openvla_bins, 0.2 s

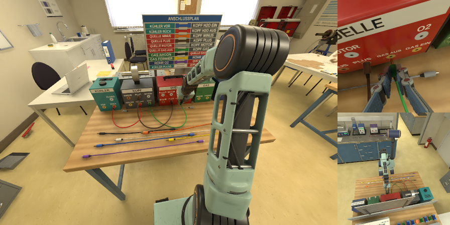R 89 -79 830, -7 28 96, 99 -10 10, 13. Base. Head -9 41. Camera 547, 0 -75 -66

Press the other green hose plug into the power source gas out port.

127 123 133 128 128 128 0 128 128 128 128 128
